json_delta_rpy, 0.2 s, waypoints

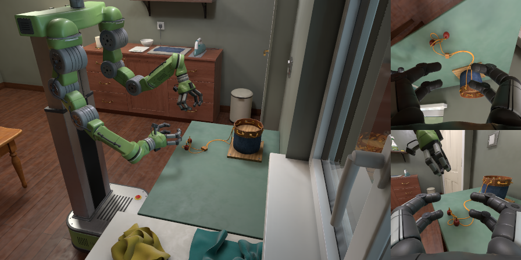R 502 -88 946, 46 89 1, 89 -46 1, 50, tips 19 -33 132, 18 33 132, -18 33 132, -18 -33 132. L 546 87 987, 38 -19 -91, 45 89 0, 50, tips 19 33 132, 18 -33 132, -18 -33 132, -18 33 132. Base. Camera 902 -1251 1638, -22 84 -49, 97 25 0

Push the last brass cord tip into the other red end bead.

{"done": true}
